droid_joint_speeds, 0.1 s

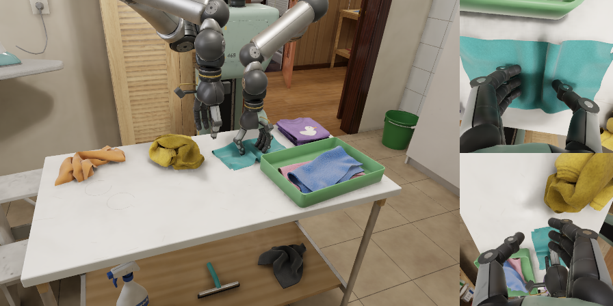R joints 135 40 -133 102 -74 30 -38, 532 -295 949, 0 0 -100, -100 -1 0, 40, tips 0 -30 145, 23 28 147, 0 28 147, -23 28 147. L joints 116 -16 -121 81 -57 30 -78, 480 -125 819, -1 3 -100, 7 -100 -3, 52, tips 0 36 145, 23 -33 146, 0 -34 147, -23 -34 146. Torso joints 604. Base. Camera 1327 -592 1374, -78 36 -51, 40 92 3

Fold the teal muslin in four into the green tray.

[0.00, 0.00, 0.00, 0.00, 0.00, 0.00, 0.00, 0.68, 0.000, 0.000, 0.000, 0.000, 0.000, 0.000, 0.000, 0.000, 0.000, 0.000, 0.000, 0.000, 0.00, 0.00, 0.00, 0.00, 0.00, 0.00, 0.00, 0.64, 0.000, 0.000, 0.000, 0.000, 0.000, 0.000, 0.000, 0.000, 0.000, 0.000, 0.000, 0.000, 0.000, 0.000, 0.000, 0.00]
